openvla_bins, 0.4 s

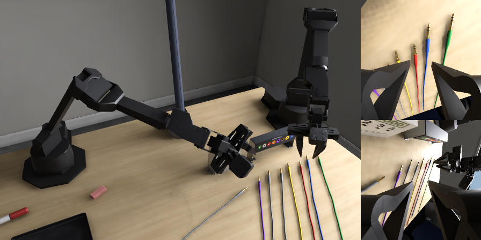R 208 111 917, 74 32 59, 54 -80 -25, 26. L 425 118 1033, 1 90 44, 97 10 -23, 36. Camera 761, 0 -81 -59

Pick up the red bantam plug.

132 128 134 125 126 126 100 127 134 132 128 131 129 139
